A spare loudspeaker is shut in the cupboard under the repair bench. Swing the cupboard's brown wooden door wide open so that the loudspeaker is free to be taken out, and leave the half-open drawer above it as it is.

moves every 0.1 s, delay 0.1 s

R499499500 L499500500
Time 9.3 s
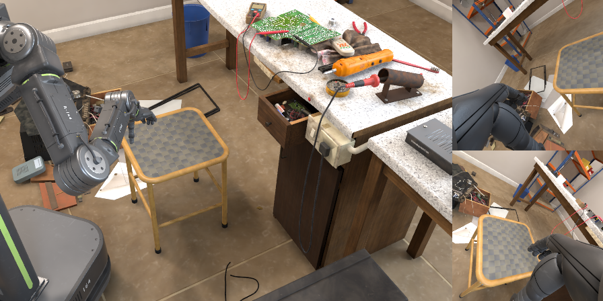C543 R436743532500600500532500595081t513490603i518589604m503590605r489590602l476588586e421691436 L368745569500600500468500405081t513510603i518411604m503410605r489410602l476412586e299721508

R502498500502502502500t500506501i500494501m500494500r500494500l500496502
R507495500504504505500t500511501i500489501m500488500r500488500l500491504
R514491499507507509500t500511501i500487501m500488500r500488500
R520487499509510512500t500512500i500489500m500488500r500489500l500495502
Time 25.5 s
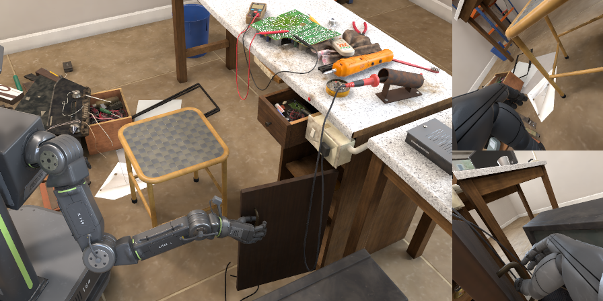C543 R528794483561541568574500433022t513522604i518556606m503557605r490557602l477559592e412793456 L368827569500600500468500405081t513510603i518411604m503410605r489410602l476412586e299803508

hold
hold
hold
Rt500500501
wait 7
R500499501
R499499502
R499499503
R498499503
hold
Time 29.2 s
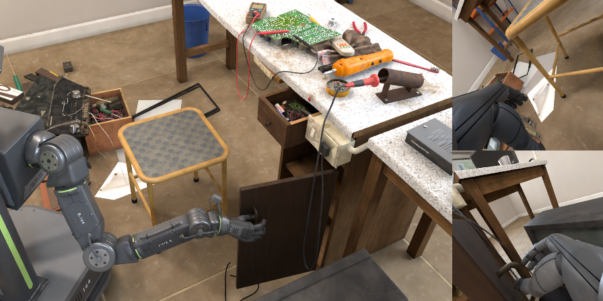C543 R528794485561541568574500433022t513522605i518556606m503557605r490557602l477559592e412794457 L368827569500600500468500405081t513510603i518411604m503410605r489410602l476412586e299803508

hold
hold
hold
hold
R496499499
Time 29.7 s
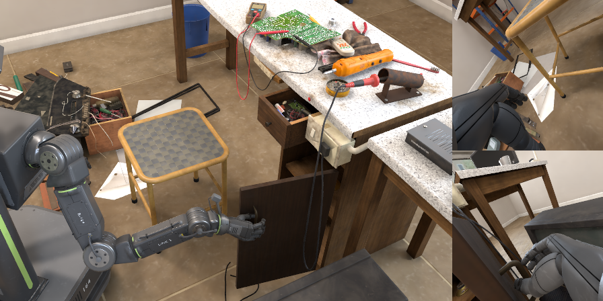C543 R527794486561541568574500433022t513522605i518556606m503557605r490557602l477559592e411794458 L368827569500600500468500405081t513510603i518411604m503410605r489410602l476412586e299803508

R491499497
R482497493500501500500
R473495490500503500500
R464489485500507500500e466510501
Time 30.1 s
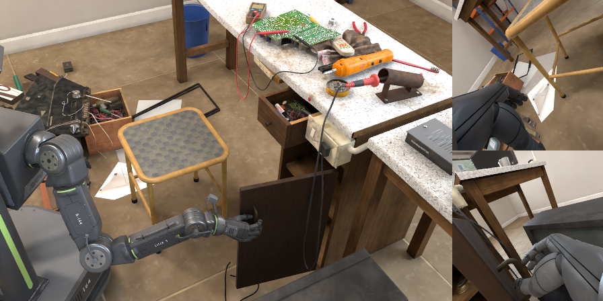C543 R524794484562541567574500433022t513522605i518556606m503557605r490557602l477559592e409795457 L368827569500600500468500405081t513510603i518411604m503410605r489410602l476412586e299803508

R457482482500512500500t500499500i500502500m500501500r500502500l500501500e460513510
R452476480500517500500t500493500i500507500m500507500r500507500l500507500e459516521
R451471481500520499500t500488500i500512500m500512500r500511500l501510500e462516530
R456472485500520499500t500484500i500516500m500516500r500512500l500515499e470514533
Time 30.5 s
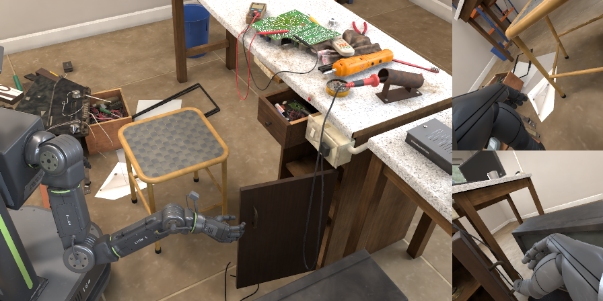C543 R509788478571541558563500422031t513518605i518561606m503561605r490561602l477563592e396799460 L368827569500600500468500405081t513510603i518411604m503410605r489410602l476412586e299803508

R463476489500518500500t500482500i500517500m500517500r500515500l500516497e478510530
R474482492500514500500t500482499i500515500m500518500r500516500l500515495e487505519
R483488495500509500500t500485498i500512499m500515500r500515500l500511495e492502508
R491493498i500509498e496501501
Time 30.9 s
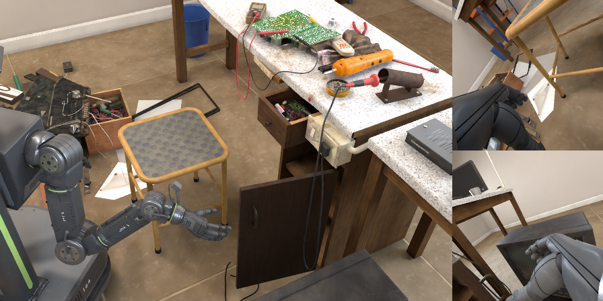C543 R498780474581541542546500411075t512496605i518583606m503583606r489581603l477583588e387803469 L368827569500600500468500405081t513510603i518411604m503410605r489410602l476412586e299803508

R496497499500502500500r500507500l500503498e498500500
Re499500500
R499499500
Rl500499501
hold
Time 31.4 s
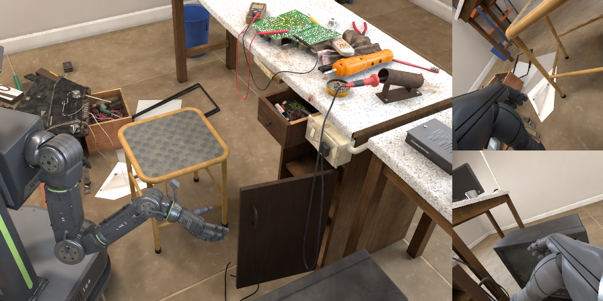C543 R496780474582541540544500410081t512490603i518589604m503589606r489590603l477587586e387803470 L368827569500600500468500405081t513510603i518411604m503410605r489410602l476412586e299803508

Rl500500501
Rl500501499
hold
hold
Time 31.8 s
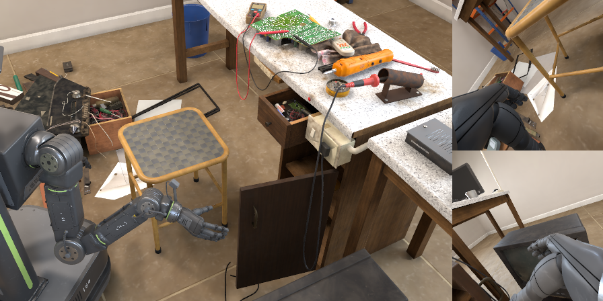C543 R496779474582541540544500410081t512490603i518589604m503589606r489590603l477586587e386803470 L368828569500600500468500405081t513510603i518411604m503410605r489410602l476412586e299803508

hold
hold
hold
hold
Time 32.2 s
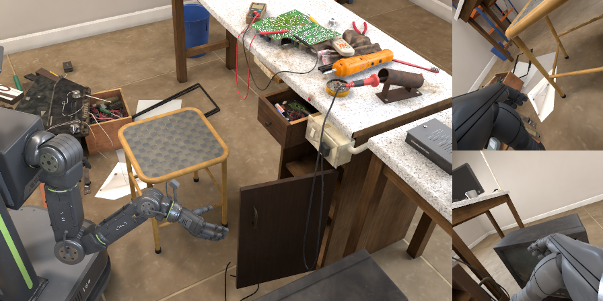C543 R496779474582541540544500410081t512490603i518589604m503589606r489590603l477585587e386803470 L368827569500600500468500405081t513510603i518411604m503410605r489410602l476412586e299803508

hold
hold
hold
hold
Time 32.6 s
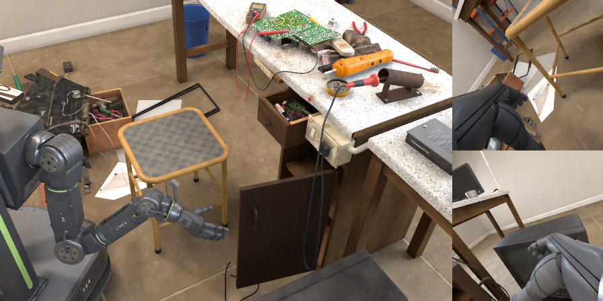C543 R496779474582541540544500410081t512490603i518589604m503589606r489590603l477585587e386803470 L368827569500600500468500405081t513510603i518411604m503410605r489410602l476412586e299803508

done
